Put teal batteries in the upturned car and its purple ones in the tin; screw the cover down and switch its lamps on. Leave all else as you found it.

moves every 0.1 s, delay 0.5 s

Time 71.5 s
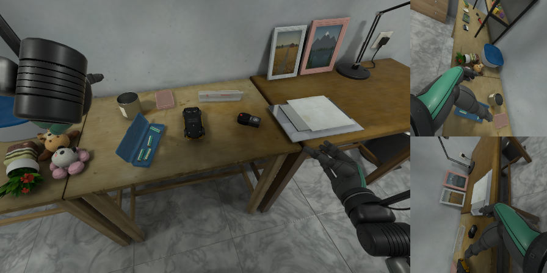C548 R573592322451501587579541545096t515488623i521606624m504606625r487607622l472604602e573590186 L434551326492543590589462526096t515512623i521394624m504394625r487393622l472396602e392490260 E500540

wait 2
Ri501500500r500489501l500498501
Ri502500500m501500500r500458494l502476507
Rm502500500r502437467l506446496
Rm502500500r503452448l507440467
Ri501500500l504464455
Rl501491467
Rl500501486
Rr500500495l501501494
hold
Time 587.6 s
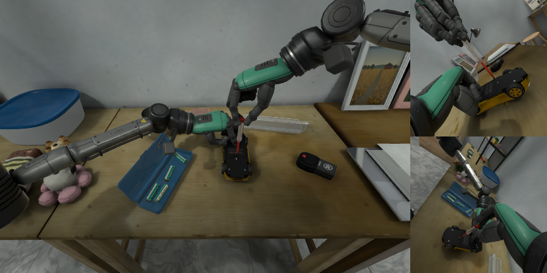C542 R519559331489599498403490524001t516539624i524557626m506553625r490543556l478541551e602520265 L519591343559581504420559495000t521456580i517450625m506456574r490460566l478461560e412558285 E505525

R499501501500481500500
R499501501500484500500
R500501500500488499500
R500501500500492499500 Li500497500
R500501500500495500500
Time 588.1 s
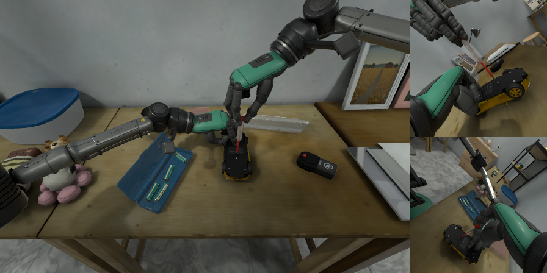C542 R519558331491599494402490483001t516539624i524557626m506553625r490543556l478541551e592522274 L519591343559581504420559495000t521456580i517450625m506456574r490460566l478461560e412557285 E505525

hold
hold
Rt500509497 Li499497500
Li499497500
hold
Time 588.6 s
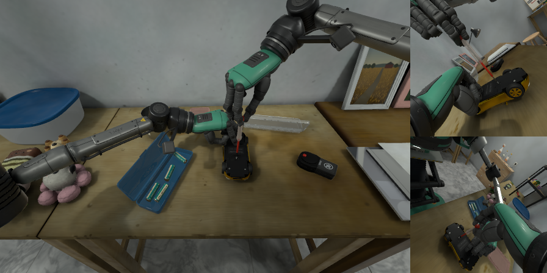C542 R519558332493599492409490459001t515539624i524557626m506554625r490543556l478541551e584523278 L519591343559581504420559495000t521456580i517450625m506456574r490460566l478461560e412557285 E505525

hold
hold
hold
hold
hold
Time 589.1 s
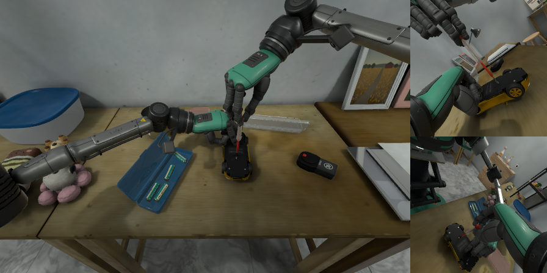C542 R519558332492599492410490457001t515539624i524557626m506554625r490543556l478541551e584523279 L519591343559581504420559495000t521456580i517450625m506456574r490460566l478461560e412557285 E505525

hold
hold
hold
hold
R501499501
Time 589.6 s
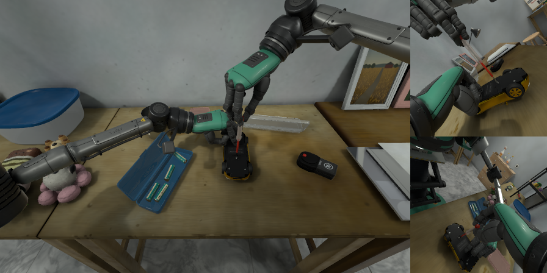C542 R519558332493599492410490457001t515539624i524557626m506554625r490543556l478541551e584523279 L519591343559581504420559495000t521456580i517450625m506456574r490460566l478461560e412557285 E505525

R501498501500501499500
R501497500500507499500e507495496
R501497499500514500500t502506498i498493497m501500500
R502498499500524500500
R502500498500532500500e534496479
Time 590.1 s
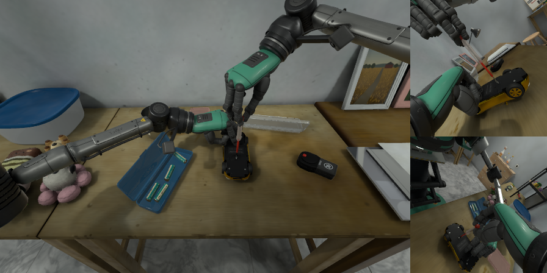C542 R518558332493599492410490457001t515539624i524557626m506554625r490543556l478541551e584523279 L519591343559581504420559495000t521456580i517450625m506456574r490460566l478461560e412557285 E505525

R502500498500541500500t501507498
R502499497500547501500t501508498m500499500e538484467
R502499497500549501500t501509497i498492497
R501499496500548501500t502510497m500498499
R499499497500546501500e512467474
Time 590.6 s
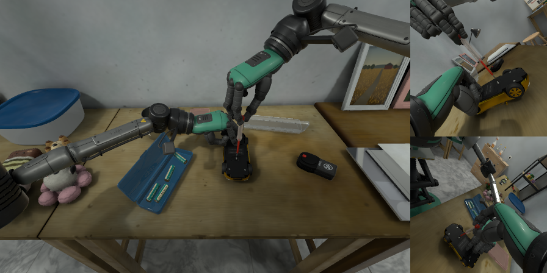C542 R519558332492599493404491474002t515539624i524557625m506554625r490543556l478541551e589523276 L519591343559581504420559495000t521456580i517449625m506456574r490460566l478461560e413558285 E505525

R498499497500544501500
R498499497500542500500
R498501497500542499500
R498500499500545499500e484489510
R498499500500549499500e478498521 Li500498500
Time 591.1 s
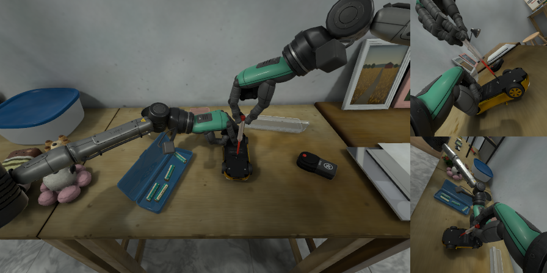C542 R520558331490599500414491550002t515539624i524557625m506554625r490543556l478541551e605515261 L519591343559581504420559495000t521456580i517449625m506456574r490460566l478461560e412558285 E505525

R497500501500554499500
R496498502500558499500e446478528
R496499502500558499500e438479527
R496499502499555498500e437483522 Li499497500
R497500501499548498500e444491518
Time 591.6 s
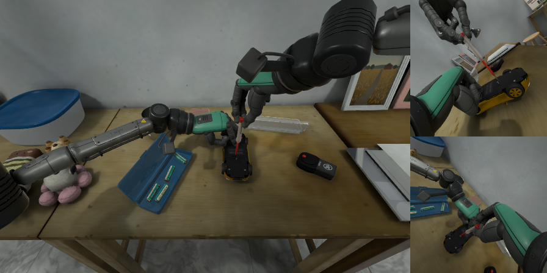C542 R519558330492599507471491595002t516539624i524557625m506554625r490543556l478541551e602501257 L519591343559581504420559496000t521456580i517449625m506456574r490460566l478461560e413558285 E505525

R497500501499540498500
R498500501499530499500
R499500501499522499500e476503507
R500500500499513500500
Rt501506498i498493498m500501500
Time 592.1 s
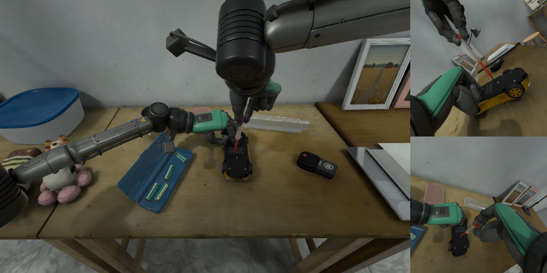C542 R518557330500599510560492579002t516539624i524557625m506554625r490543556l478541551e579494269 L519591343559580504420559495000t521456580i517450625m506456574r490460566l478461560e412557285 E505525

R500500500
R500500500500499499500
Rm500499500
hold
hold
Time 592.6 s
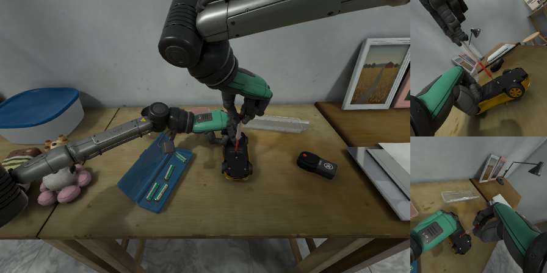C542 R517557330506600508591492541002t516539624i524557625m506554625r490543556l478541551e563494274 L519591343559580504420559495000t521456580i517450625m506456574r490460566l478461560e412557284 E505525

R500499499501499499500
R499499498
R499500498502498498500
hold
hold
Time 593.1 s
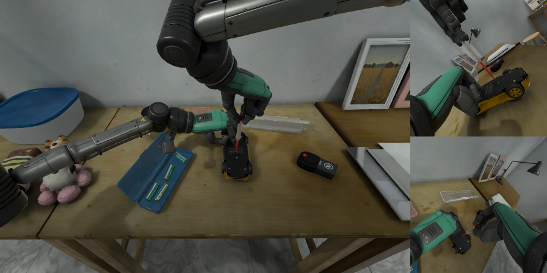C542 R517557330506600507591491541002t515539624i524558626m506554625r490543556l478541551e563494274 L519591343559581504420559495000t521456580i517450625m506456574r490460566l478461560e412557285 E505525

hold
R501500499
hold
R501500499
R501500500
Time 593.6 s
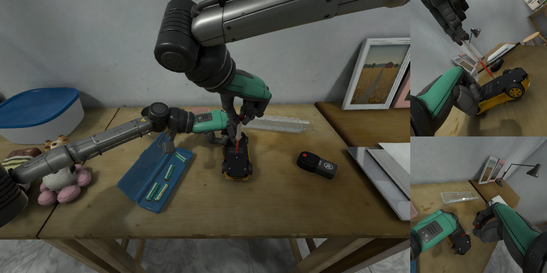C542 R517557330508599510590488543002t515539624i524558626m506554625r490543556l478541551e563493274 L519591343559581504420559495000t521456580i517450625m506456574r490460566l478461560e412557285 E505525

R501500500
hold
hold
hold
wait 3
R500501500
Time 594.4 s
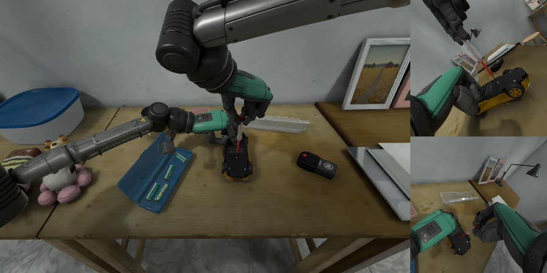C542 R517558329508599510590488543002t515539624i524558626m506554625r490543556l478541551e563493274 L519591343559581504420559495000t521456580i517450625m506456574r490460566l478461560e412557285 E505525

R500502500
R500502500
R500502500
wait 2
R500501500500497500500t500508498i498491497
R501501500500494500500t500509497m500499499
R501501500500491500500t501509497
R501501500499488500500
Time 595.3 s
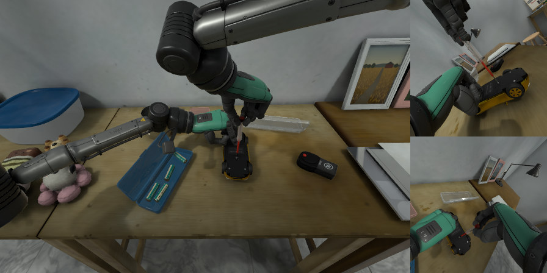C542 R517558329508599510590488543002t515539624i524558626m506554625r490543556l478541551e563494274 L519591343559581504420559495000t521456580i517450625m506456574r490460566l478461560e412557285 E505525

R501501500499484500500
R501501500500481500500e519495492
R501501499500478500500
R501501499500476500500
R502501500500476500500
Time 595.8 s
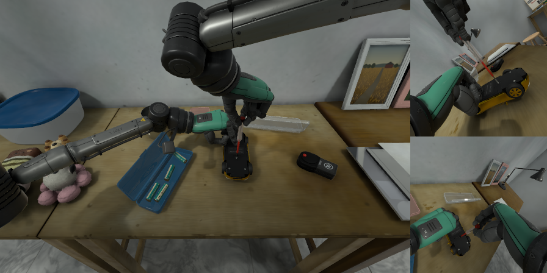C542 R517558329508599511585488551002t515539624i524557626m506554625r490543556l478541551e565493274 L519591343559581504420559495000t521456580i517450625m506456574r490460566l478461560e412557285 E505525

R501501500500476500500
R501501500500476500500e526503489
R501501500500476500500
R502501500500476500500
R502501500500477500500
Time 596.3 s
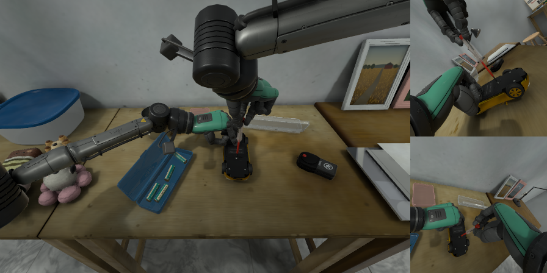C542 R518558329504599512562488578002t515539624i524557626m506554625r490543556l478541551e575492270 L519591343559580504420559495000t521456580i517450625m506456574r490460566l478461560e412558285 E505525

R502501501500477500500e526509488
R501501501500476500500
R501501501500476500500
R501501500500476501500
R502501501500478501500e517510490
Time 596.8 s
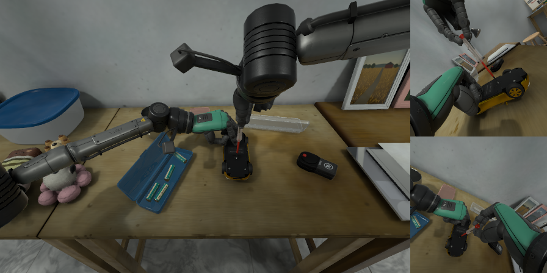C542 R518558329499599513525488596002t515539624i524557626m506554625r490543556l478541551e588494265 L519591343559581504420559495000t521456580i517450625m506456574r490460566l478461560e412558285 E505525

R502501501500479500500
R501501501500482500500
R501501501500485500500
R501500501499489501500
R501500501499492501500
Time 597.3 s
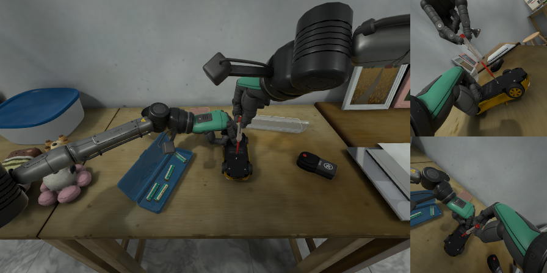C542 R518558329494599512484487598002t515539624i524557626m506554625r490543556l478541551e599500259 L519591343559581504420559495000t521456580i517450625m506456574r490460566l478461560e412558285 E505525

hold
R500501500500499500500t502506498i499493497m500500501
hold
hold
Rt502507498i498492497m500499499
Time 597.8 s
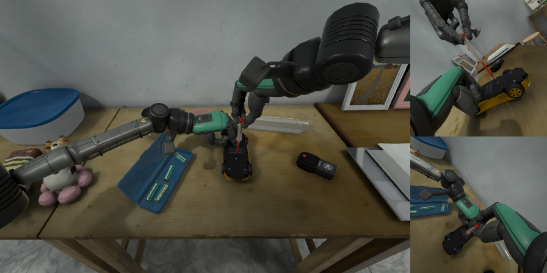C542 R519559330491599509459488590002t515539624i524557626m506554625r490543556l478541551e604504256 L519591343559581504420559495000t521456580i517450625m506456574r490460566l478461560e412558285 E505525

Rt502508497i497492497m500498499
Rt502509497i497491497
R500500501500501500500
R500499500500502500500
R500499500500502500500
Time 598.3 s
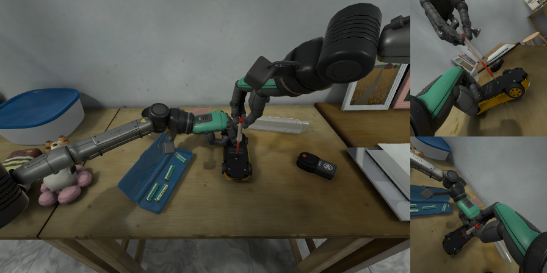C542 R519559330491599509457488589002t515539624i525557625m506554625r490543556l478541551e605505256 L519591343559581504420559495000t521456580i517450625m506456574r490460566l478461560e412558285 E505525

R499498500
R499497501
R500496501
R500495500
R500494500
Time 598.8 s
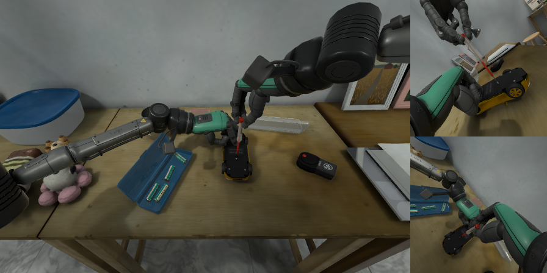C542 R519559329491599509459488590001t515539624i524557626m506554625r490543556l478541551e605505256 L519591343559581504420559495000t521456580i517450625m506456574r490460566l478461560e412558285 E505525

R500495500
hold
hold
hold
R500501501500499499500
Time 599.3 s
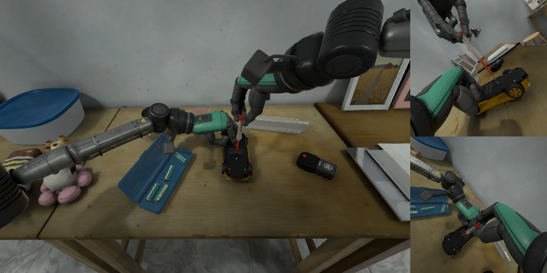C542 R519557330491599510459488590001t515539624i524557626m506554625r490543556l478541551e605504256 L519591343559581504420559495000t521456580i517450625m506456574r490460566l478461560e412558285 E505525

R500503501500498498500
R500505501500496498500
R500505501500496499500
R500503501
R500501501
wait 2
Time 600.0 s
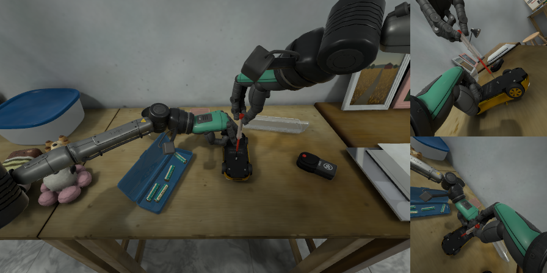C542 R519556330492599509458488590001t515539624i524557626m506554625r490543556l478541551e604504256 L519591343559581504420559495000t521456580i517450625m506456574r490460566l478461560e412558285 E505525

hold
R500500500
hold
R500501500
hold
R500502500
R500502500
R500502500
R500502500
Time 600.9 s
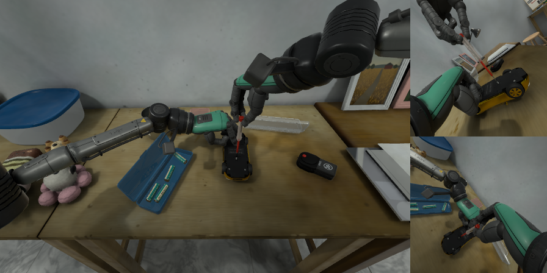C542 R519558330493599509454489588001t515539624i524557626m506554625r490543556l478541551e604505257 L519591343559581504420559495000t521456580i517450625m506456574r490460566l478461560e412558285 E505525

hold
hold
R494502498501500495500e491491504
R489502497502501491500e483484508
R490502497502503492500
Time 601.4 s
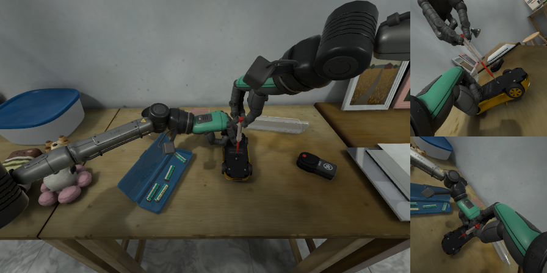C542 R519558330493599509454488588001t515539624i524557626m506554625r490543556l478541551e605505257 L519591343559581504420559495000t521456580i517450625m506456574r490460566l478461560e412558285 E505525

R496502499501505496500
R500502500500504499500
R502502500499502502500
R512502503497501509500
R522502506495499516500 Li500497500
R520502506496494514500
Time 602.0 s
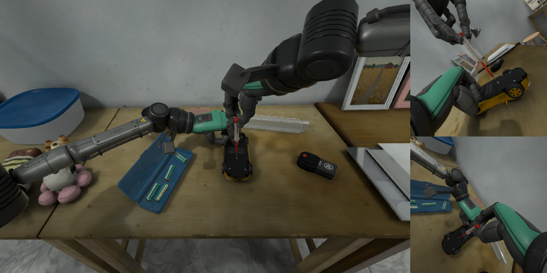C542 R516558329501599512456490589001t515539624i524557626m506554625r490543556l478541551e600501259 L519591343559580504420559495000t521456580i517449625m506456574r490460566l478461560e413558285 E505525

R510502504498490507500
R501502502500491502500
R497502500500496499500
R488502496502499490500 Li499497500
R479502493505500483500e473475516
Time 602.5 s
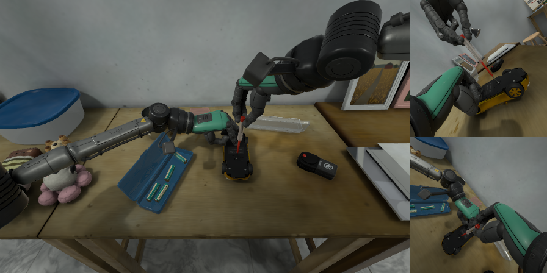C542 R521558330488599508459488590001t515539624i524557625m506554625r490543556l478541551e605504256 L519591343559580504420559495000t521456580i517449625m506456574r490460566l478461560e413558285 E505525

R481502494504503486500
R492502498502505494500
R505502502499505503500
R512501503498502508500
R510501503498501507500
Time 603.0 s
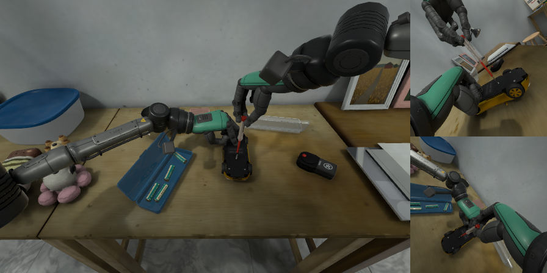C542 R519558330492599508450489586001t515539624i524557625m506554625r490543556l478541551e606507256 L519591343559581504420559495000t521456580i517450625m506456574r490460566l478461560e412558285 E505525

Li500498500
R500502501499500501500
hold
hold
R495502498501500495500
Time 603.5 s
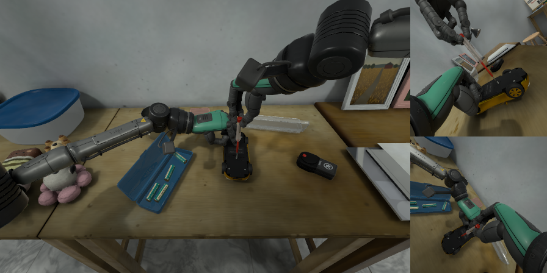C542 R518558330494599510454489588001t515539624i524557625m506554625r490543556l478541551e603503258 L519591343559581504420559495000t521456580i517449625m506456574r490460566l478461560e412558285 E505525

R489502496502500491500
R489502497502503492500
R495502499501506497500
Li499498500
R503502500500502502500 Li499498500
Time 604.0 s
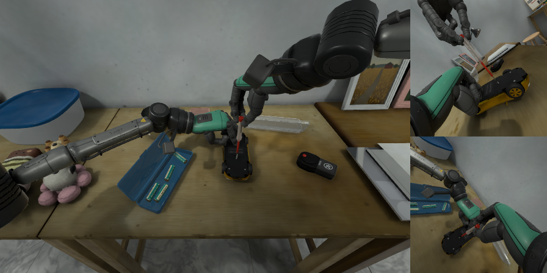C542 R519558330493599509455489588001t515539624i524557625m506554625r490543556l478541551e604504257 L519591343559581504420559495000t521456580i517450625m506456574r490460566l478461560e412558285 E505525

R512502504497501509500e515508490
R522502507495499516500
R520502506496494513500
R510502503499489507500
R501502501500490502500
